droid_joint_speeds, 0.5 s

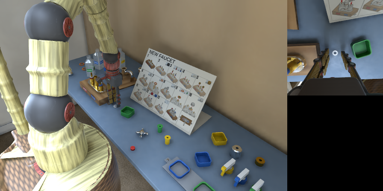R joints -38 23 38 93 0 25 40, 443 321 35, 0 0 -100, -4 -100 0, 43. Torso joints 284. Base. Camera -94 -550 809, 52 62 -59, 76 -65 0

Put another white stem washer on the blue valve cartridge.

[0.00, 0.05, 0.02, -0.03, 0.00, -0.04, 0.00, 0.76, 0.000, 0.000, 0.000, 0.000]
